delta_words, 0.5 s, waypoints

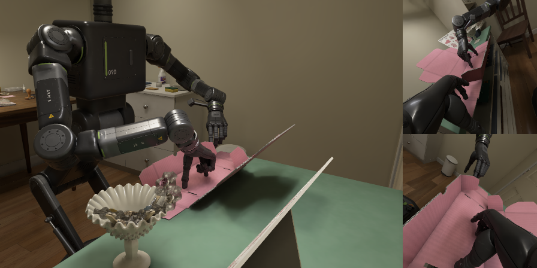R -2 415 893, 1 100 0, 58 -1 81, 68, tips 15 -11 123, 15 100 125, 6 44 75, -10 40 66, -21 39 60. L 54 392 1150, 1 97 -24, -2 24 97, 84, tips 15 12 123, 20 -106 124, 4 -67 119, -12 -50 107, -21 -41 89. Base. Camera 1209, 1 29 96, 100 -3 0

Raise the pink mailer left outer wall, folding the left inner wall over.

R left 3 down 9 tipleft 1 close 15t502503500i501491502m500500500r500500500l500500500 L right 0 open 12t500500500i501500500m500462507r499443515l493436513 B500500500
